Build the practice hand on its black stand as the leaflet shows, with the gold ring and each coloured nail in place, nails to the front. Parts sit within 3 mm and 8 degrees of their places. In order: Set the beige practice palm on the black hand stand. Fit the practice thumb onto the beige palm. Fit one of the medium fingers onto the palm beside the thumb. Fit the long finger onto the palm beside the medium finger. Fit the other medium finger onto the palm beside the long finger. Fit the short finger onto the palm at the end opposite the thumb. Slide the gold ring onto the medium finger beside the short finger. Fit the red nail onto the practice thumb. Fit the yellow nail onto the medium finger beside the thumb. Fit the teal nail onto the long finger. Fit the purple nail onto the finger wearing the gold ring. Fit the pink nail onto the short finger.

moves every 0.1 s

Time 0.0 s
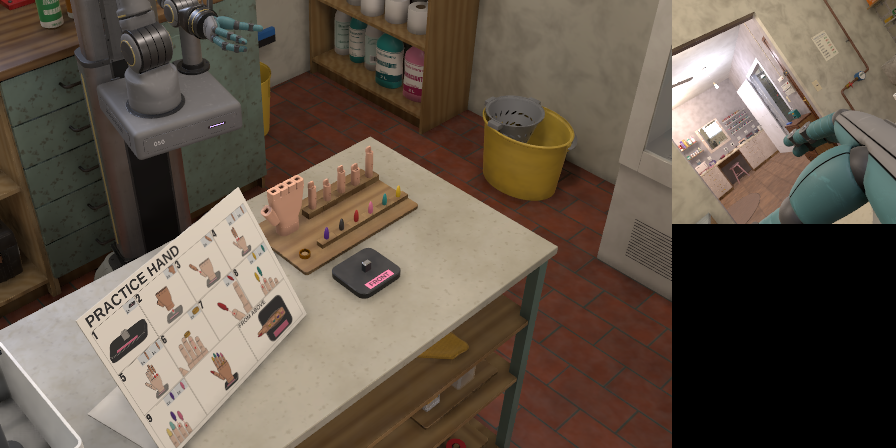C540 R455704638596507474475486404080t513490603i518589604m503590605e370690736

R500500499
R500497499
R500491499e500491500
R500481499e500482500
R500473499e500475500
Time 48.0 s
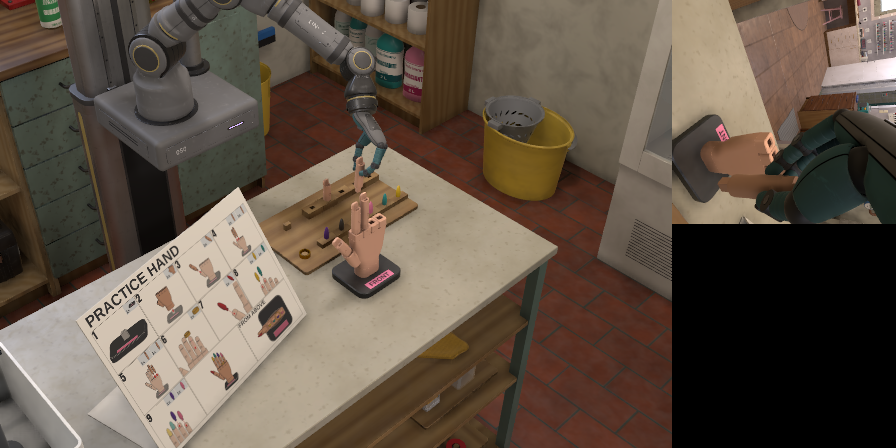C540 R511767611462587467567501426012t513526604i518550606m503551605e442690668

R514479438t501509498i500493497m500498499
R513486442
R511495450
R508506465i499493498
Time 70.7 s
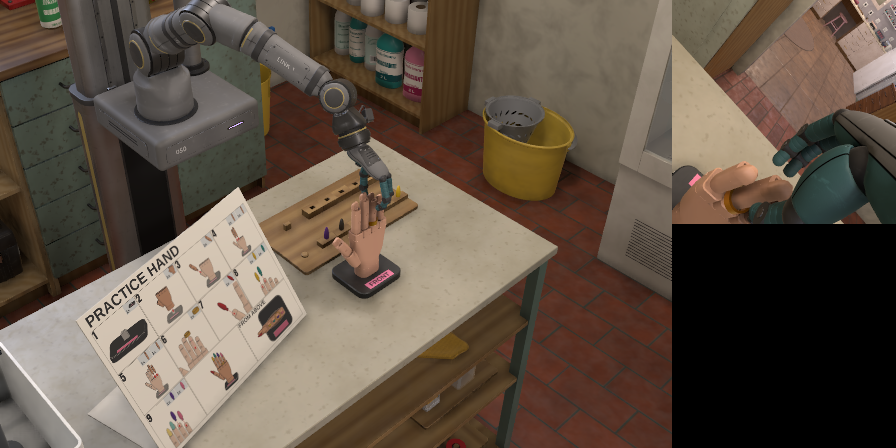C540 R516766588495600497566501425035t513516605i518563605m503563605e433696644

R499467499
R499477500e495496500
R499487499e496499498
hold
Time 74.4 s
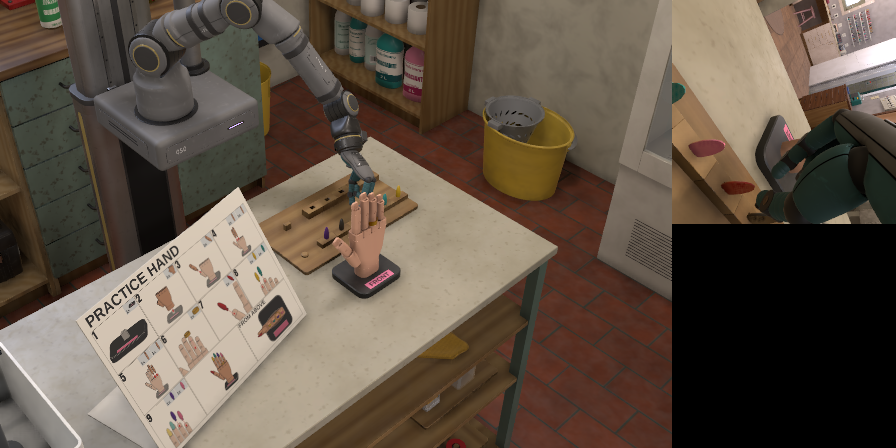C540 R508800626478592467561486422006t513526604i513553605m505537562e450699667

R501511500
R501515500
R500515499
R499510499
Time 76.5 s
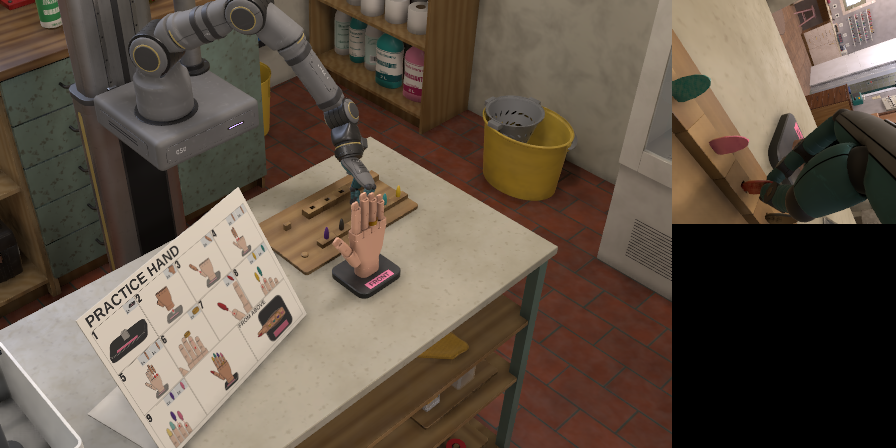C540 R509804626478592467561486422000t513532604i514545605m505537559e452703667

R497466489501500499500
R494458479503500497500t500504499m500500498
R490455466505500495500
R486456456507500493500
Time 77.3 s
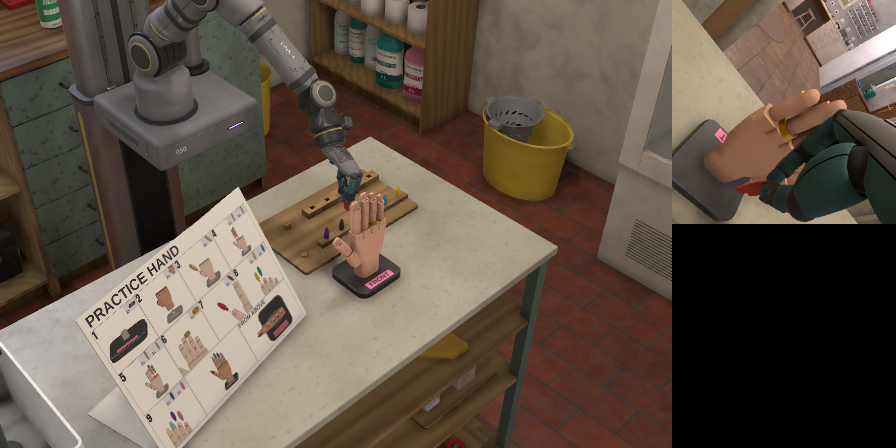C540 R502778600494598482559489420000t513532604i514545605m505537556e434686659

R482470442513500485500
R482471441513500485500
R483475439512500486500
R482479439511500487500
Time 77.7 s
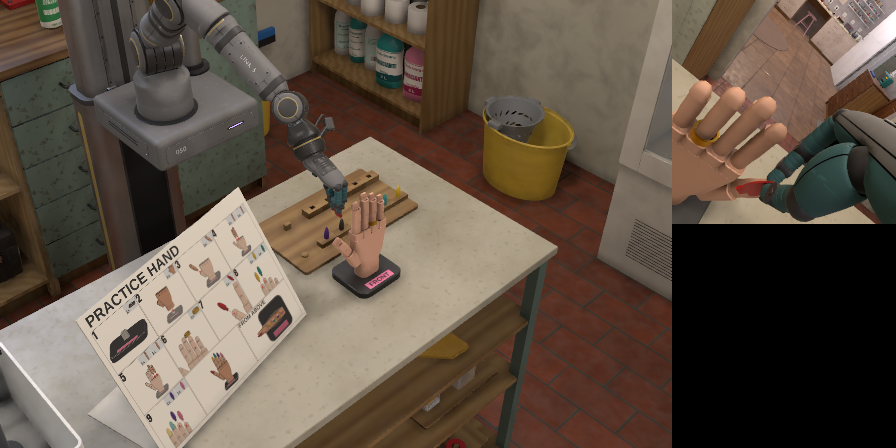C540 R496769581511599497557492418000t513532604i514545605m505537556e421687646

R483491445509500489500
R486502456506500492500
R492514474503500495500
R498519489
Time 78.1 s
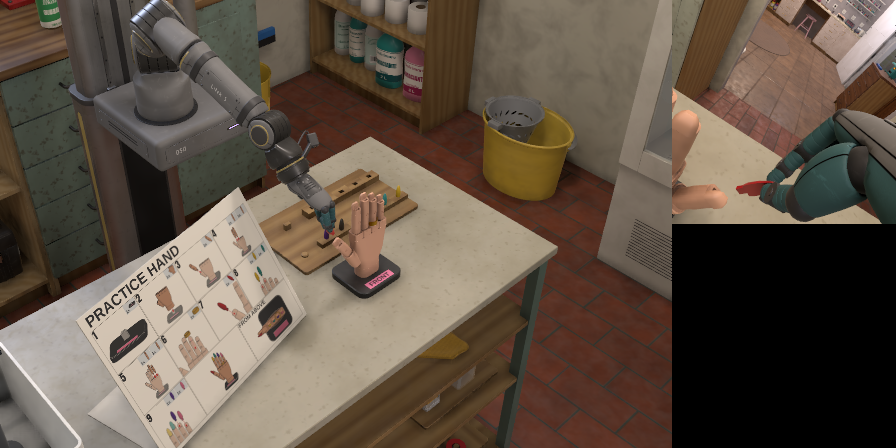C540 R492770567520598504556492418000t513532604i514545605m505537556e411696633

R501515498
hold
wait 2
R500500500
hold
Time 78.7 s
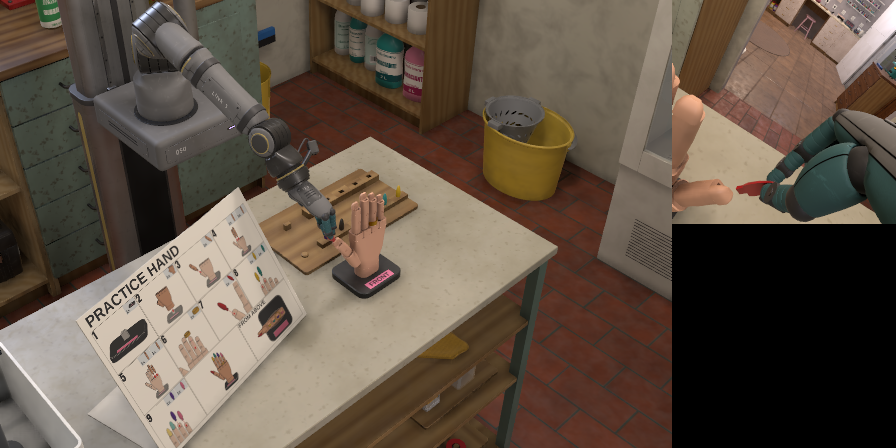C540 R493773567520598504556492418000t513532604i514545605m505537556e412698632

hold
R500500500
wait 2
R502502501499501499500
R503504503498501498500
R504507504498502497500
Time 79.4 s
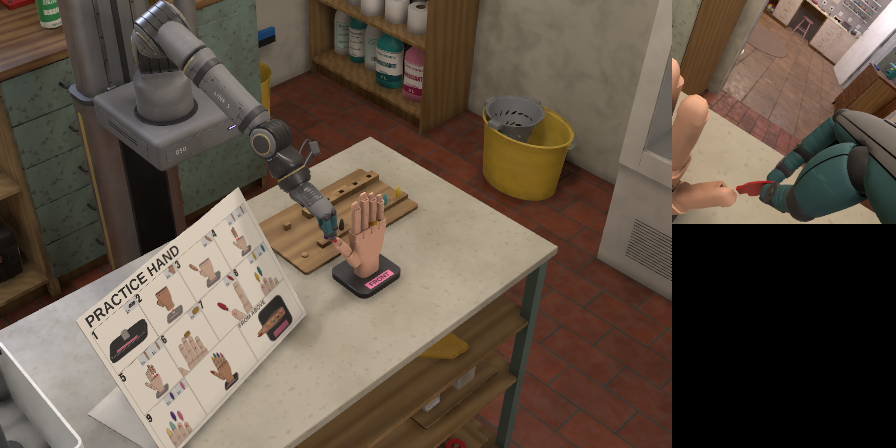C540 R494774568521598503555490417000t513532604i514545605m505537556e413697632

R505508505498501497500
R505509504
R505509504
R503507503
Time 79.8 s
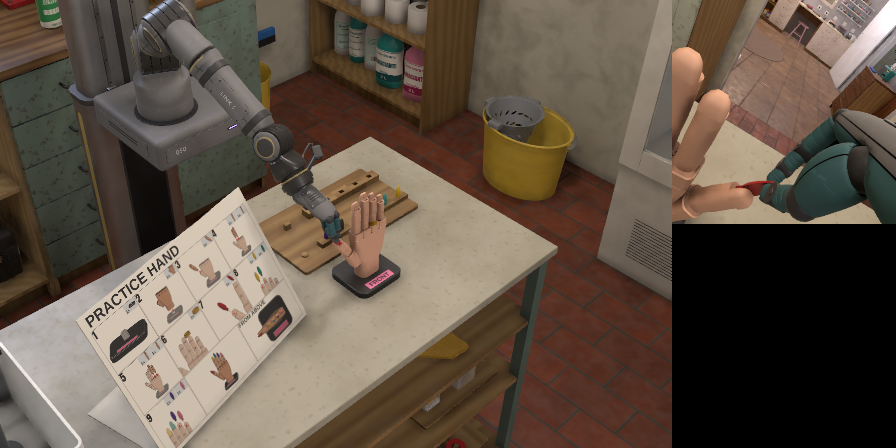C540 R496777569524597501555488417000t513532604i514545605m505537556e416697634

hold
hold
hold
R501501501
R501503502t501503499i501497499m500500499
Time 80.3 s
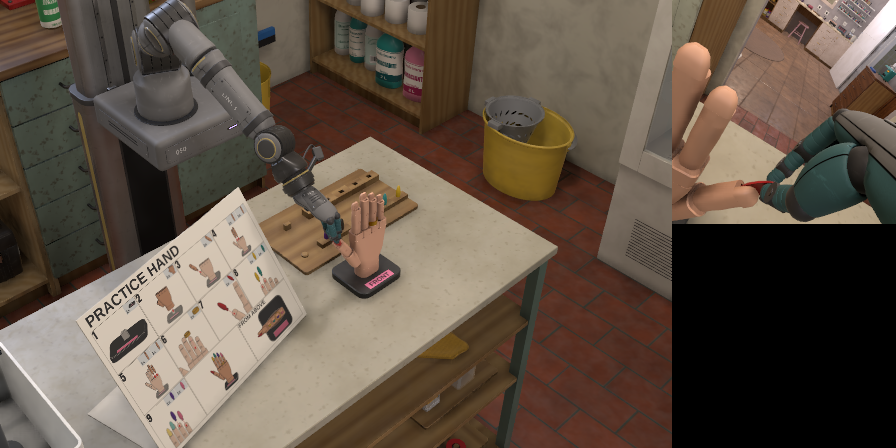C540 R496778570524597501555488417000t513532604i514545605m505537556e417697634

Rt500501500i500499500m500500499
Rt500499500i500501500m500500501
R500500500t500499500i500501500m500500501
Rt500498500i500502500
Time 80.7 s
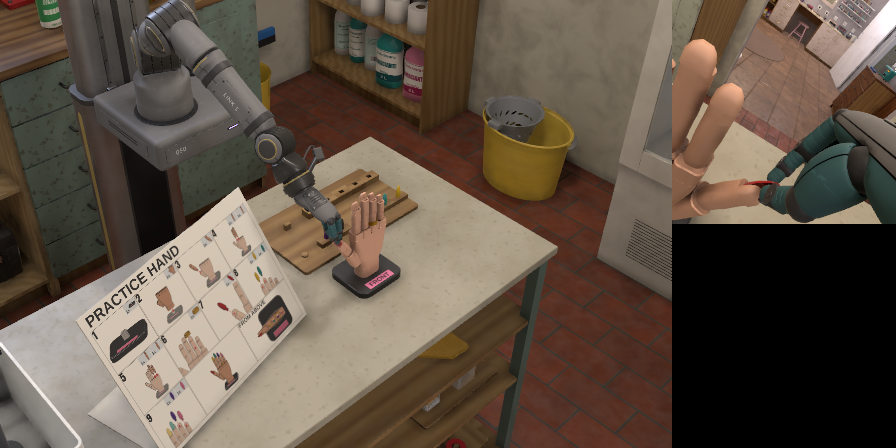C540 R496778570524597501555488417000t513531604i514547605m505537557e418697634

Rt500497500i500503500
Rt500497500i499503500
Rt500498500i499504500m500500502
hold
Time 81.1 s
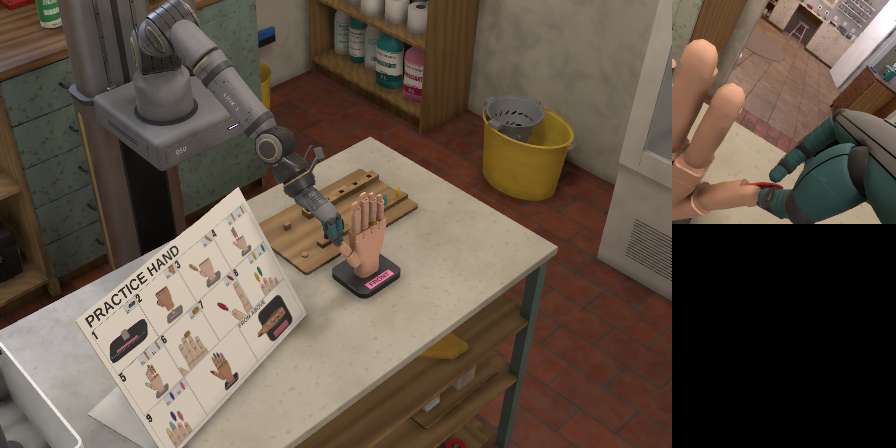C540 R496778570523597501555488417002t512528604i513549605m505537557e418697634

Rt500499500
R500498499t501498500i500503500m500500502
R499489499t500498500i500502500
R498477499m500500502e488493501
R501460505m500500502e486485507
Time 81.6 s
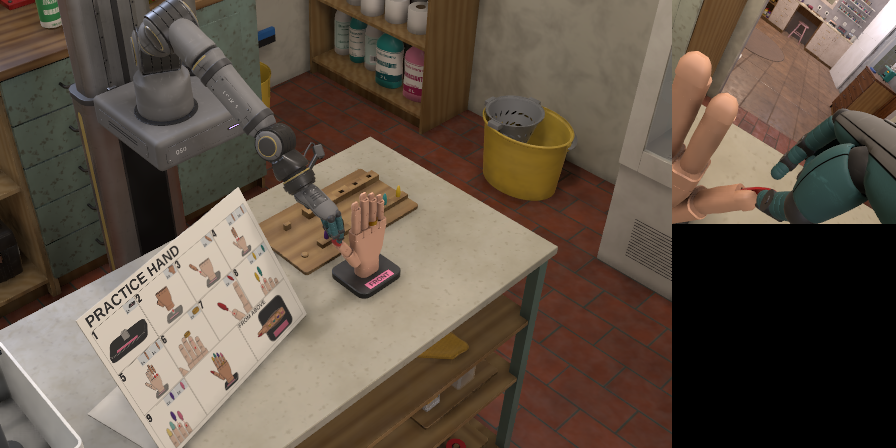C540 R496775570524597501555488417006t513526604i513553605m505537560e416696635

R505450513499500502500e490479514
R513450528497500504500e501472526
R520461541495500506500e512472535
R526480553494500509500e524476540
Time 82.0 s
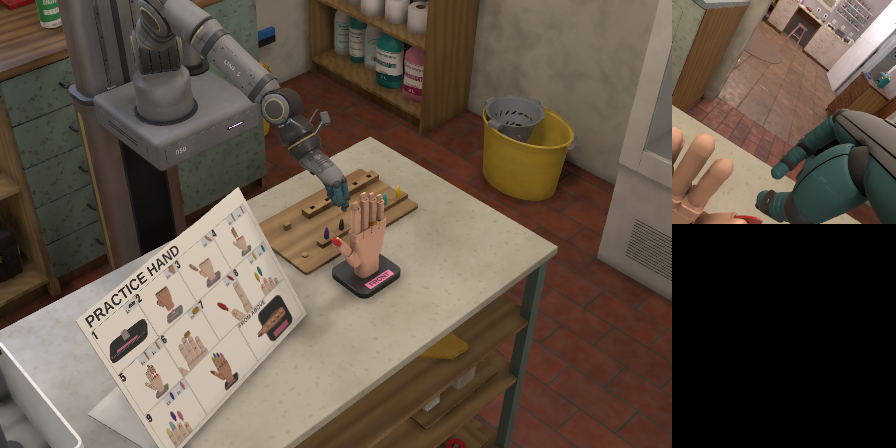C540 R499760577520598498555487417006t513526604i513553605m505537562e415687642

R530497559493500511500e531483540
R530511561491501512500e534491537
R530519560490501513500e535499532
R529524559490500513500
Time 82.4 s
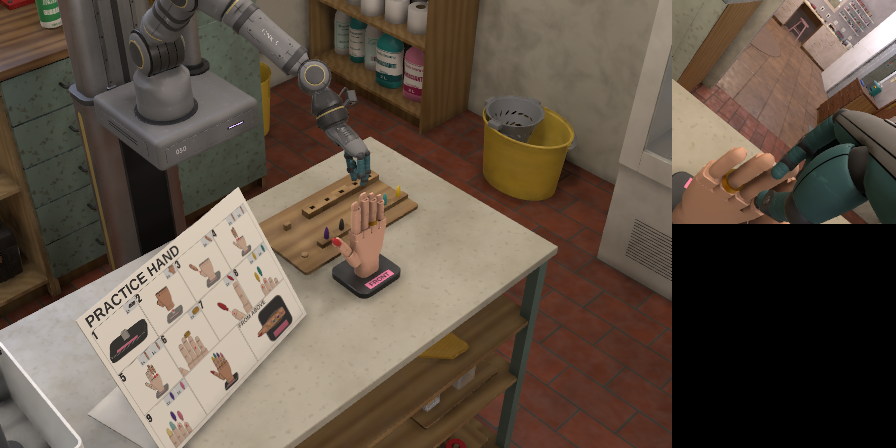C540 R508760595509599490556487418006t513526604i513553605m505537562e426683655

R529528558490500513500
R529530558490500513500
R529531558490500513500
R528531557490500513500
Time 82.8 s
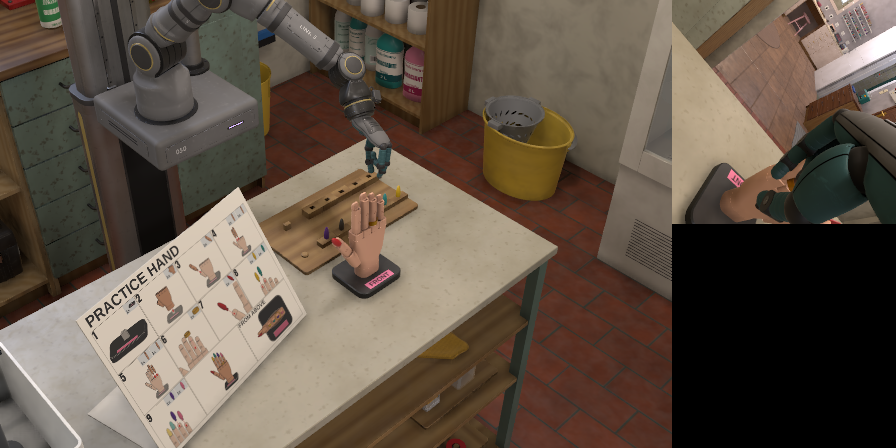C540 R519771617491597477558486420006t513526604i513553605m505537562e439689662

R527533556491500512500
R526535555492500511500
R525538553493500509500
R523542549494500508500
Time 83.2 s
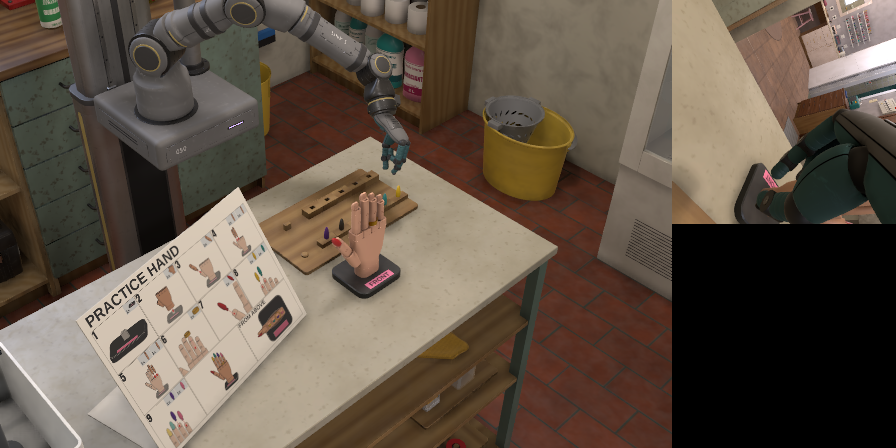C540 R528783636478592468560487421006t513526604i513553605m505537562e453702670

R520545542495500506500
R514542530
R507535517
R502522506499500500500
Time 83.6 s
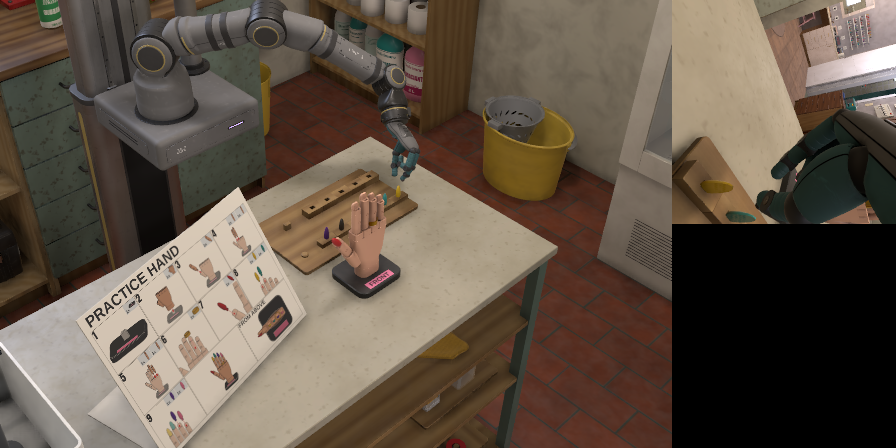C540 R534797648473589464561487422006t513526604i513553605m505537562e460718678

hold
R500503500
hold
hold
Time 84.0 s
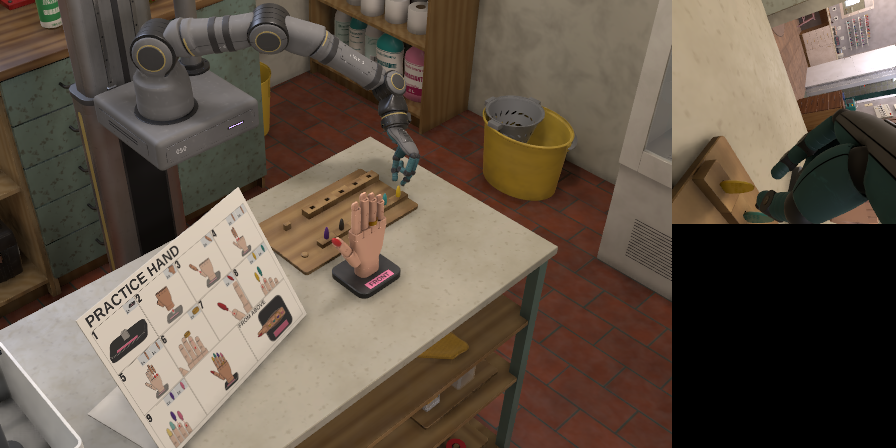C540 R534800648473589463561486422006t513526604i513553605m505537562e461720679

R500505500501499500500
R500511500
R500515500
R500515499500499500500
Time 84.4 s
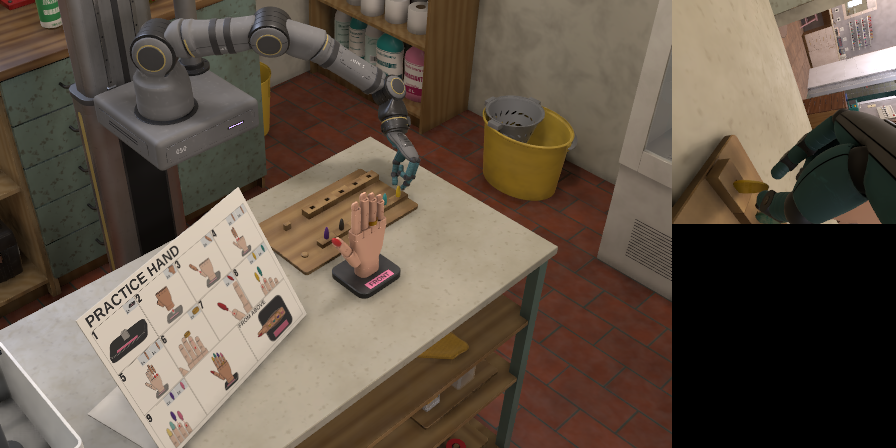C540 R534804649473589464561487422006t513526604i513553605m505537562e461722679

R500510499
R499505499
hold
Rt500502500i500497500
Rt500504500i500495500
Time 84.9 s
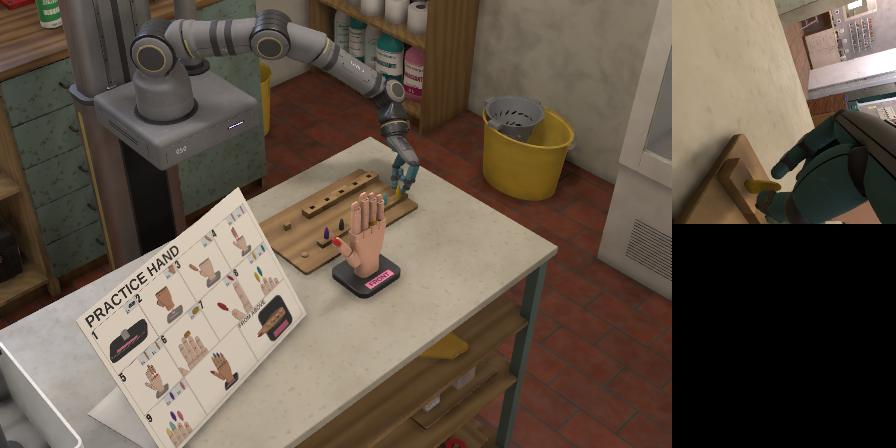C540 R534806648473589463562487423006t513526604i513552605m505537562e462724679

hold
Rt500503500i501495500
Rt500503500i501495500
Rt500503501i501495500
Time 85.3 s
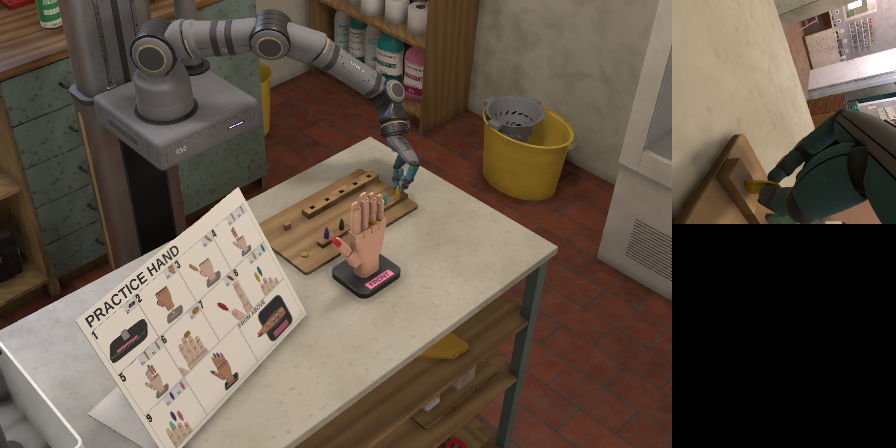C540 R534805648473589463562487423000t513530604i514547606m505537562e462724679

Rt500503500i500495499
Rt500501500i500497499
Rt501505498i501494498m500500499
Rm500500497
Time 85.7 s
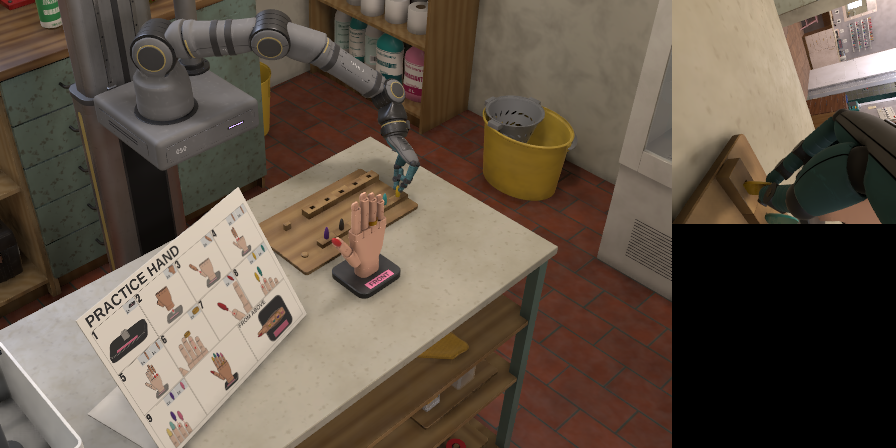C540 R534805648473589463562487423000t513531605i514545606m505537562e462724679

R499498499t501507498i501493498
R499489499m500500497
R499477497m500500497e496484493
R496461490
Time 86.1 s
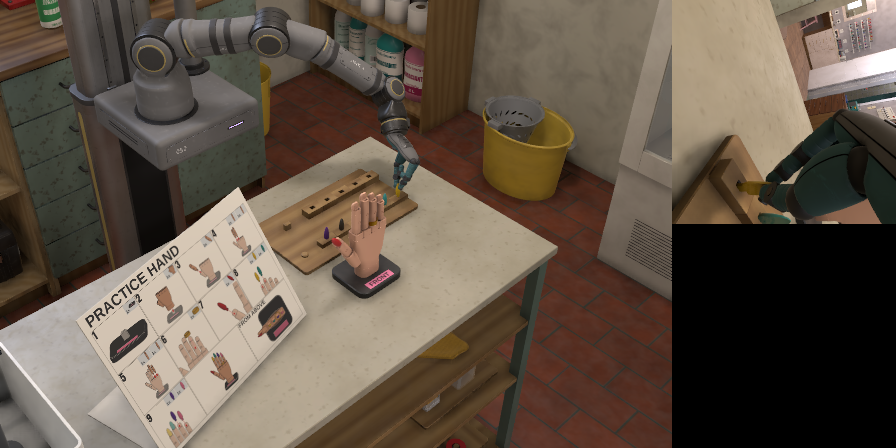C540 R534803648473589463562487423000t513531605i514544606m505537558e461722678

R493450481
R488445469
R484446461
R482450454
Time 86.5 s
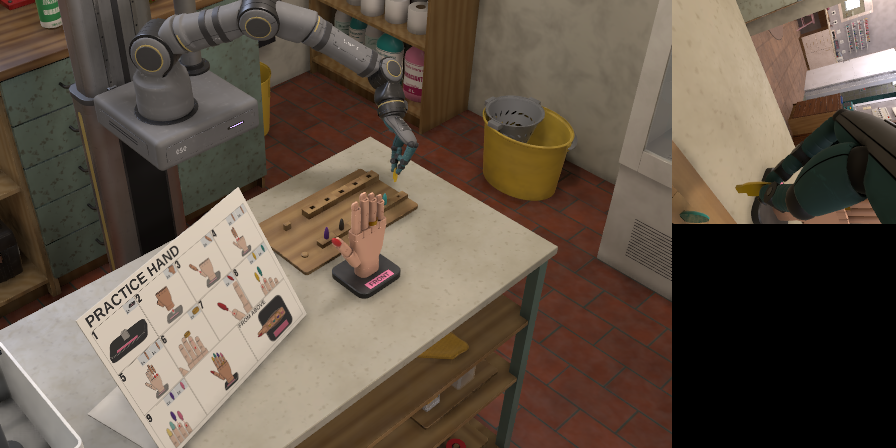C540 R531785640474589463562486423000t513531605i514544606m505537557e456708673

R480453450
R479457447
R478459445500501500500
R478461444
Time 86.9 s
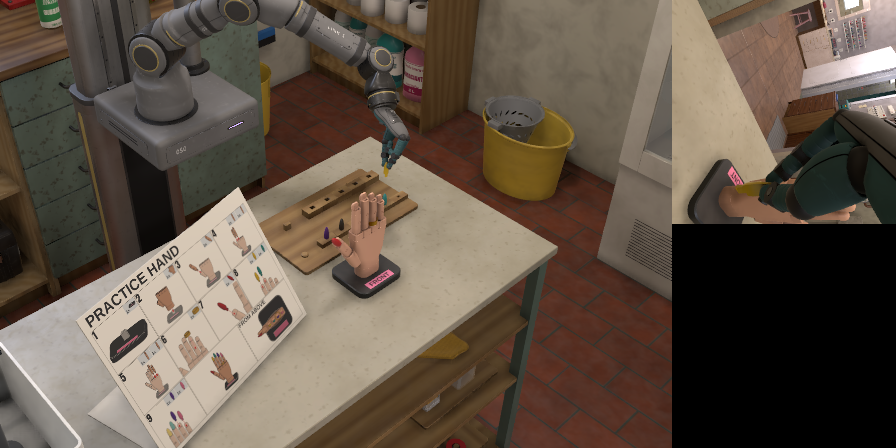C540 R524770622473589463562486423000t513531605i514544606m505537557e448696666

R478461443
R478462443
R477464442
R477466441
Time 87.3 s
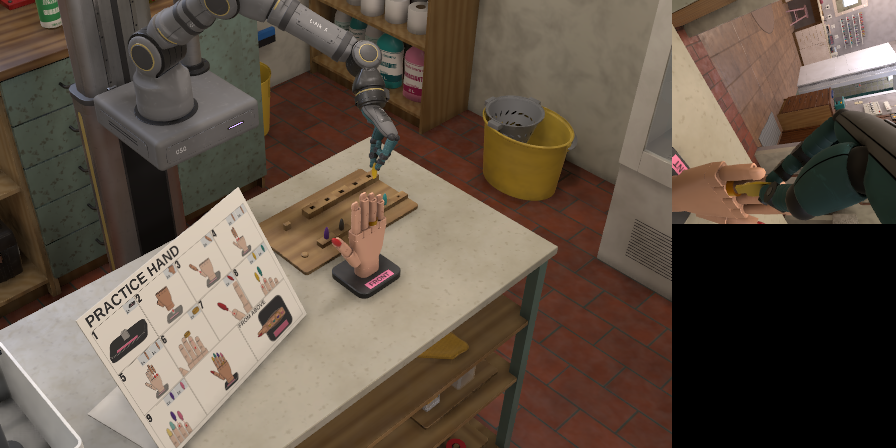C540 R517757603473589464561487422000t513531605i514544606m505537557e440691661

R477470441
R478482446
R481494454499500500500
R487508469e496507485
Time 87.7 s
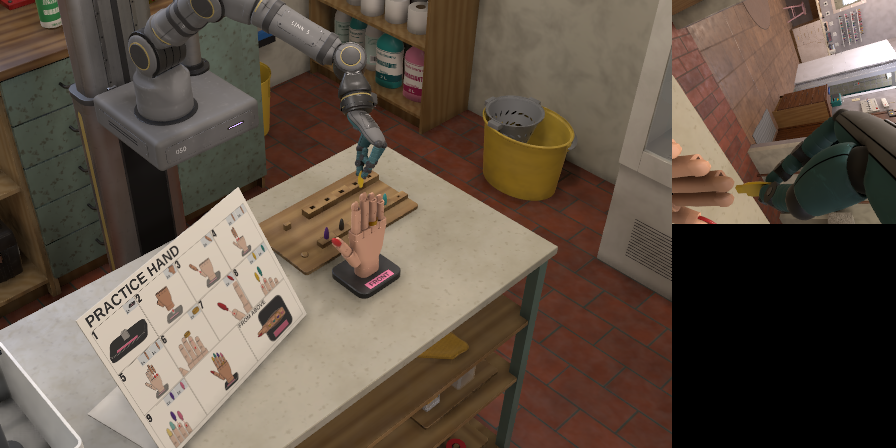C540 R509750584473589463561487422000t513531605i514544606m505537557e436690655

R493517483
R498516493
R499509498
hold
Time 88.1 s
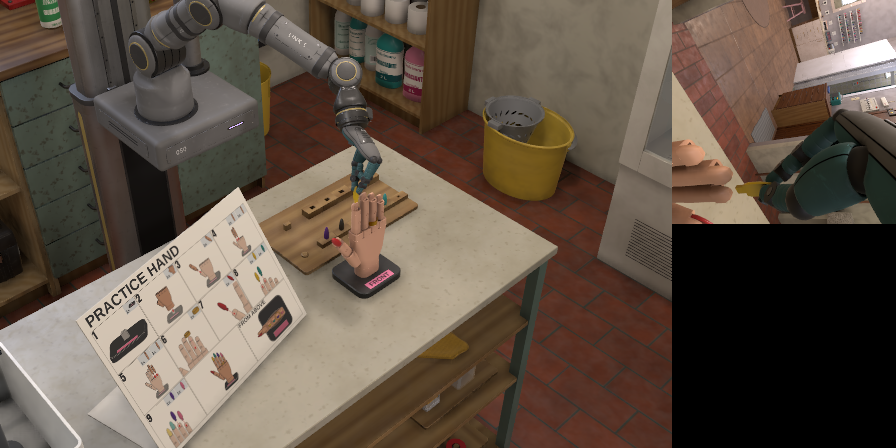C540 R507755580473589463561486422000t513531605i514544606m505537557e436692652

hold
hold
R500501500500499499500
R500502500500497499500
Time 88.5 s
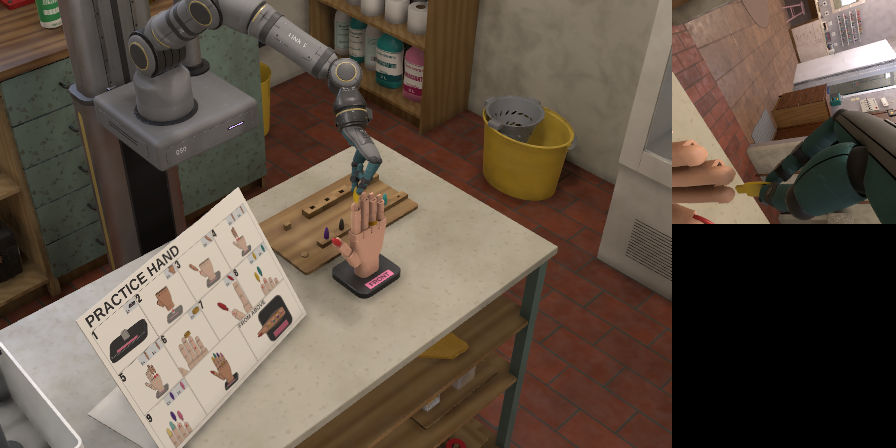C540 R508755580474589463562486423000t513531605i514544606m505537557e436692652

R500503500499495498500
R499503500499495498500
R499505500499495498500
R500506500
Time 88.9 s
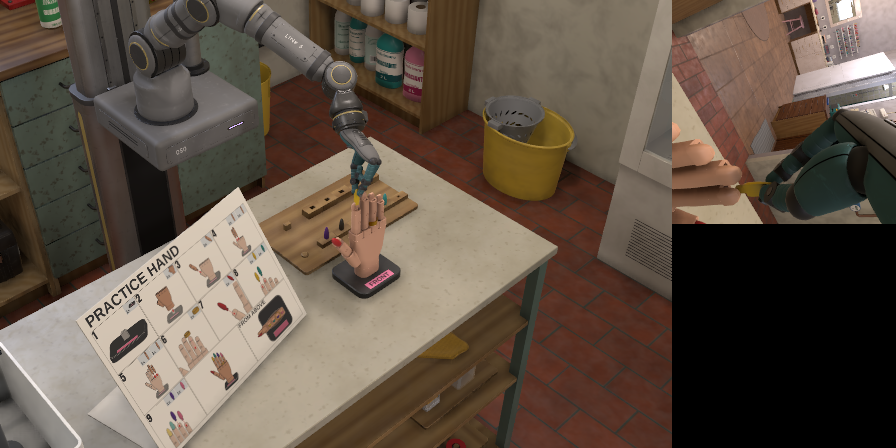C540 R508757580478589460566484427000t513531605i514544606m505537557e434691652

R500509499500498499500
R500511500500499499500
hold
R499504500
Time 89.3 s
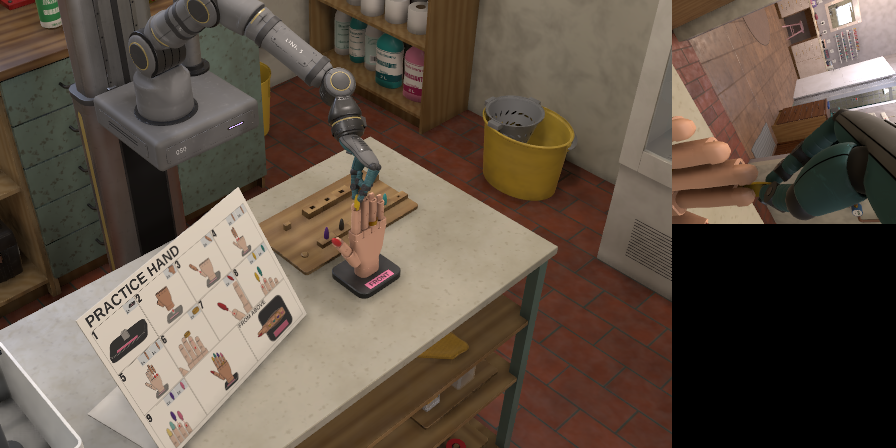C540 R508760580479589460567483427000t513531605i514544606m505537557e435691652

hold
R499500499
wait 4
R499499499
hold
hold
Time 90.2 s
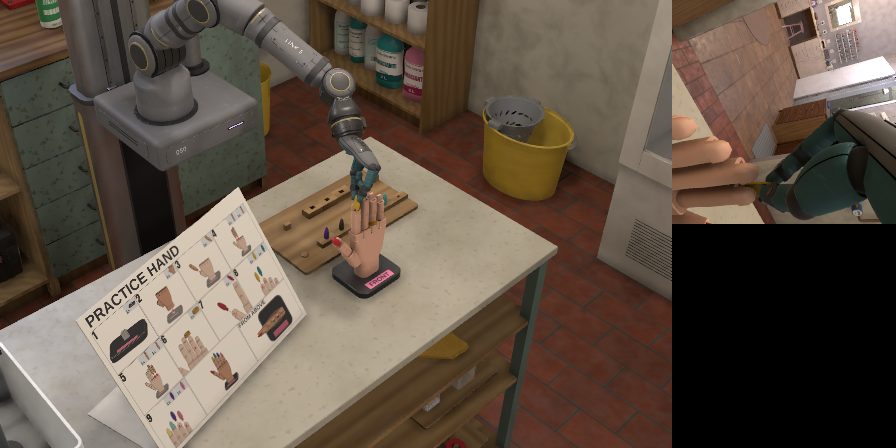C540 R508760580479589460567483427000t513531605i514544606m505537557e435691652

R499502499
R499504499t500505499i501496499m500500499
Rt500502500i500499500
R500502500t500499500i500501500m500500501
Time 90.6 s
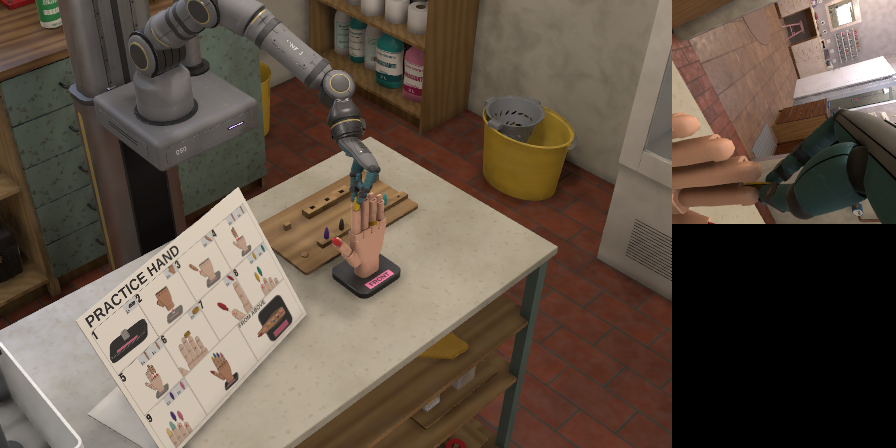C540 R508761580479589460567483427000t512531605i514544606m505537556e435692652

Rt500499500m500500501
Rt500498499i499502500
Rt500498499i499504500
Rt500495500i498512501m500500501
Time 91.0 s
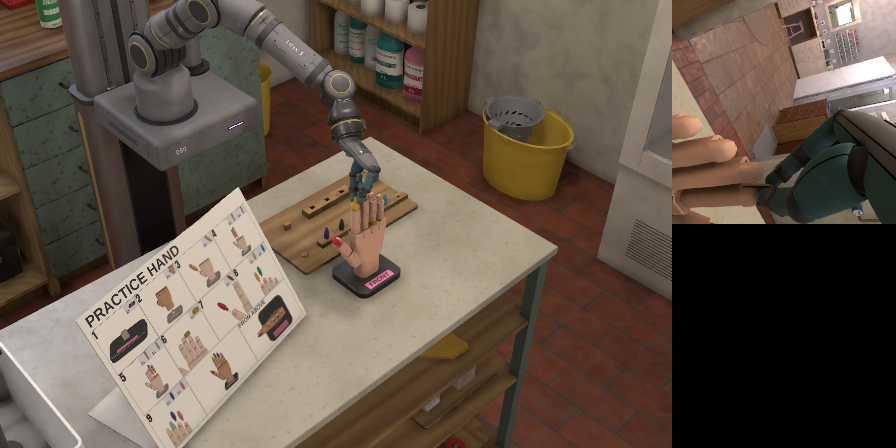C540 R508761580479589460567483427000t512528605i514544606m505537557e435692652

Rt501495500i499512499m500500503
Rt500497500i499508499m500500504
Rt500501500i500502498m500500504
R499498500t500501500i500501500m500500502
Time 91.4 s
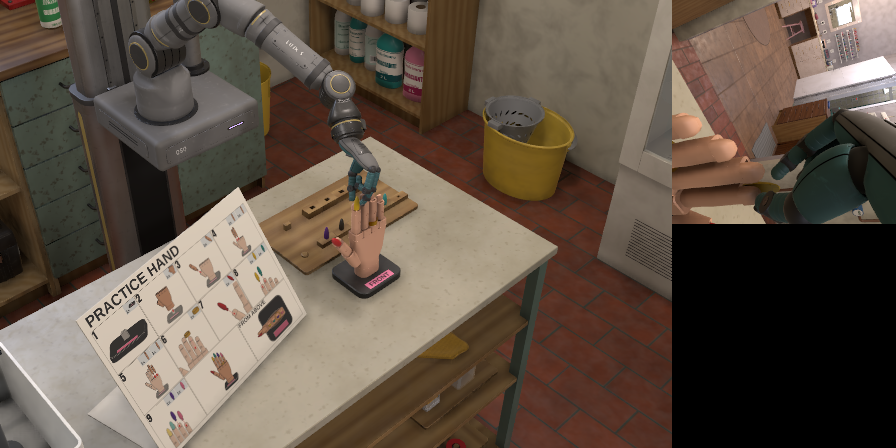C540 R508761580479589460567483427008t513524605i513552605m505537560e435692652

R500490501m500500501
R501483505
R505482516m500500501
R508489530500501501500
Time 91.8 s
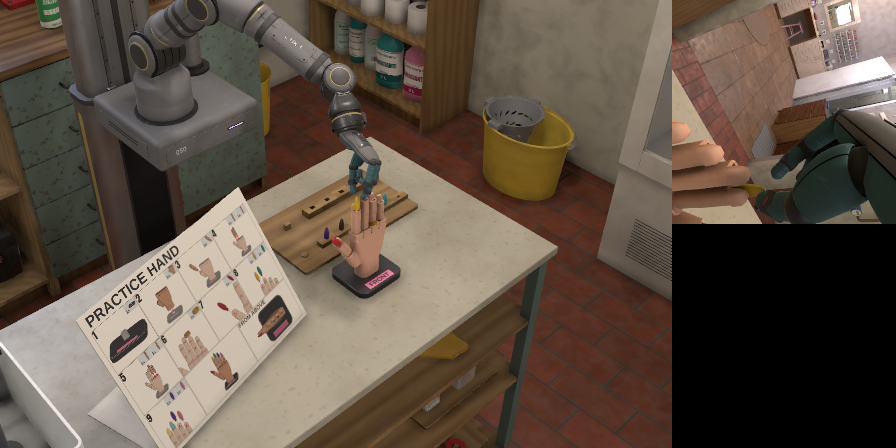C540 R508757582479589460567483427007t513525605i513553606m505537562e434690653

R513503543499502502500
R515516552499502503500
R516526555499503503500
R516531556500503503500
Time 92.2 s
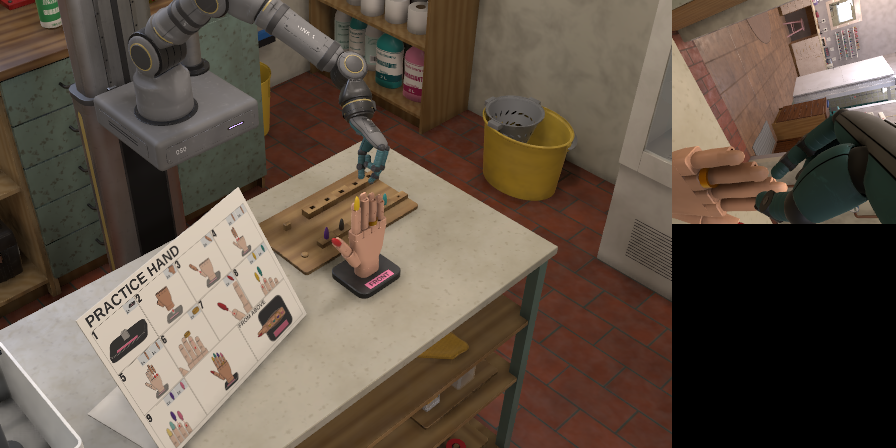C540 R512759596477588459566483426007t513525605i513553606m505537562e438689660

R516533555499503503500
R516534554499503503500
R515536553499503502500
R515537552500503502500
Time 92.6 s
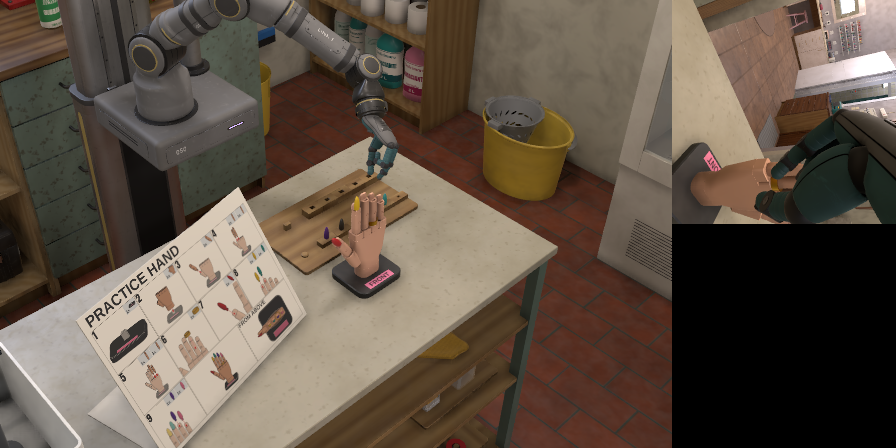C540 R519772617472587459563485424007t513525605i513553606m505537562e446695666

R514539551500502502500
R514541549500502502500e524531515
R512545543
R510547536500501501500
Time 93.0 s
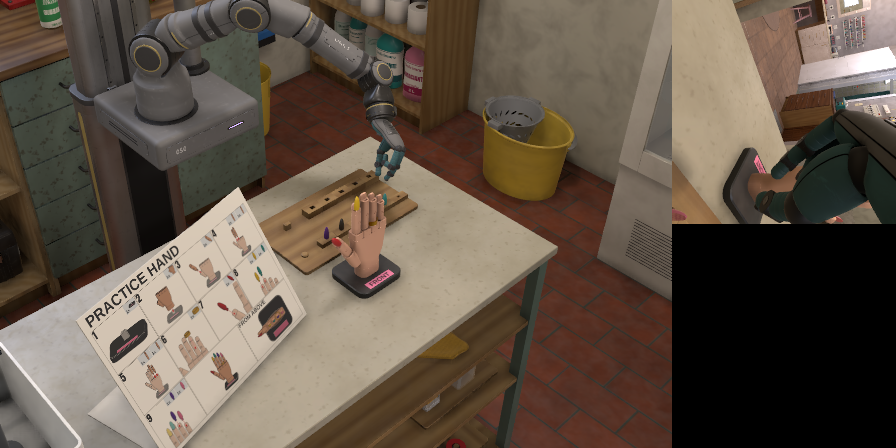C540 R524786634469586460561486422007t513525605i513553606m505537562e454705671

R506543524
R503535514
R500521505500500500500
hold
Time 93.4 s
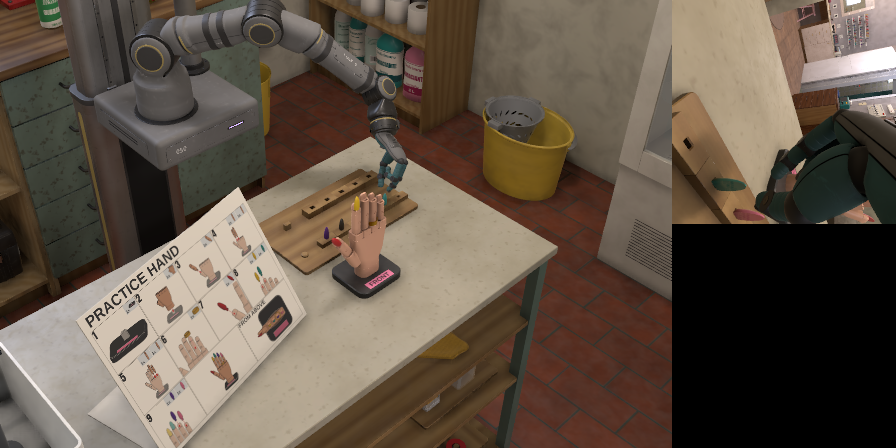C540 R525799641468586460561487422007t513525605i513553606m505537562e459714674

hold
hold
R500506499
R501512499
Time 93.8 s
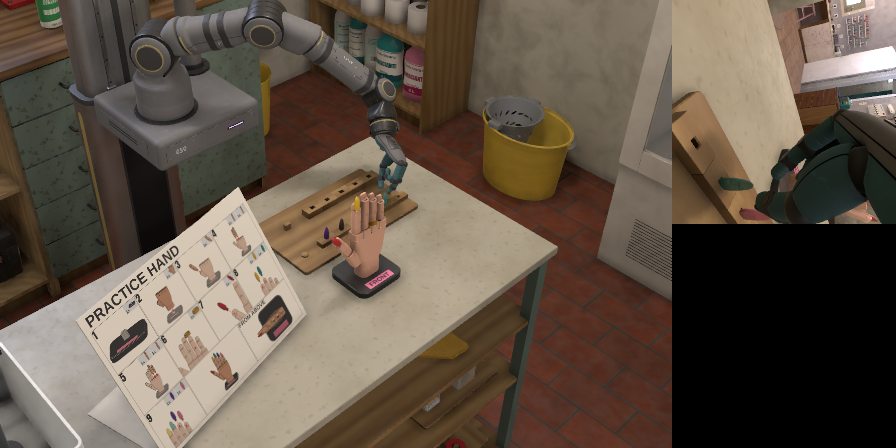C540 R525800641468586460561486422007t513525605i513553606m505537562e459715675

R500516499
R500515500
R499510500
hold
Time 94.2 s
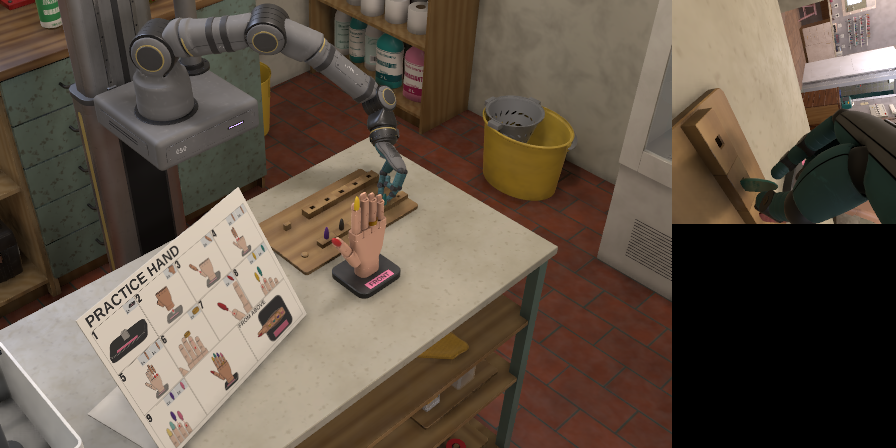C540 R526805641468586460561487422007t513525605i513553606m505537562e460719675

hold
Rt500503500i500496500
Rt500505500i500494500
Rt500505500i501494500
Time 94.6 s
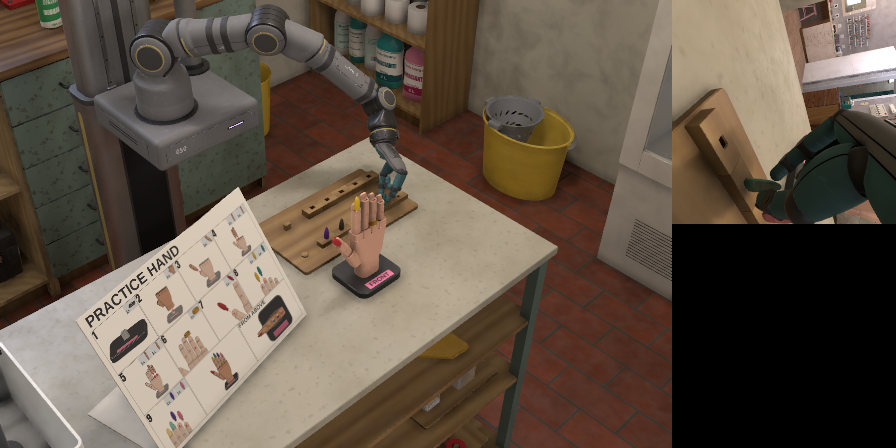C540 R526806641468586460561487422003t513528605i513550606m505537562e460719675

Rt500505500i501493500
Rt500505500i501494499
Rt500505500
Rt500503499i500496499
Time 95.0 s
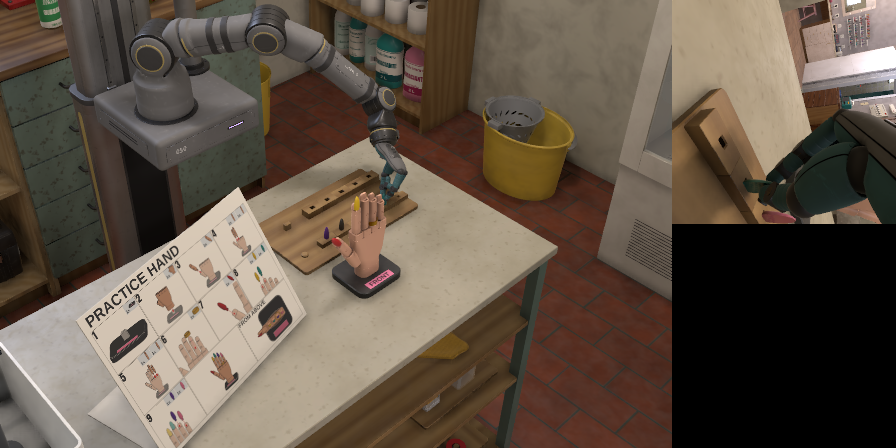C540 R526806641468586460561487422000t513531605i514545606m505537562e460719675

Rt501506498i501493498m500500498
R499498499m500500497
R499489499t501507498i502492498
R499477497m500500497
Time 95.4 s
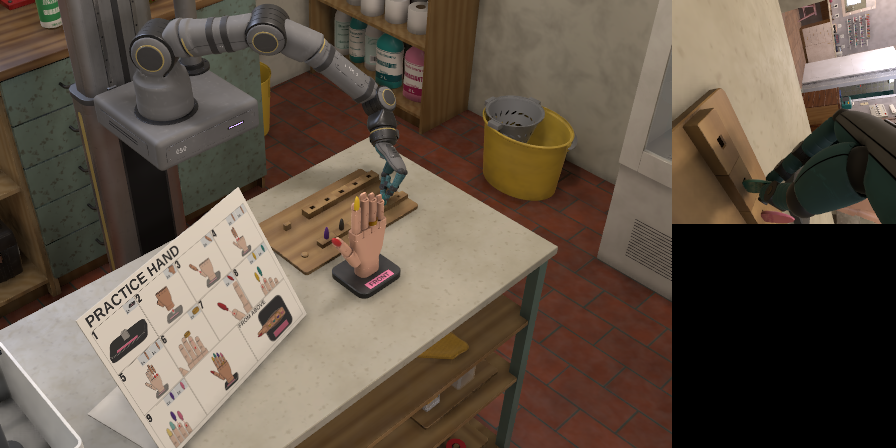C540 R526805641468586460561487422000t513532605i514545606m505537560e460719675

R498460491
R496448483
R493442472i500494498m500500497
R490443463e478463482
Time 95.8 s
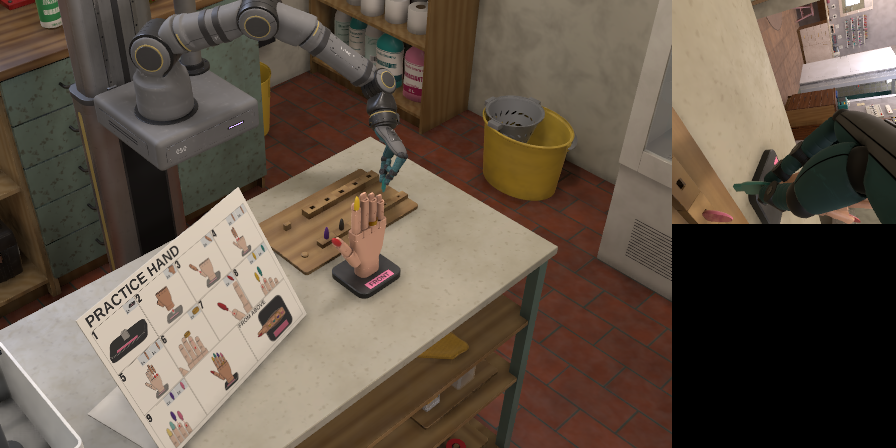C540 R525789636468586460561486422000t513531605i515543606m505537557e456708673

R488446456
R487449452
R487452448
R487454446
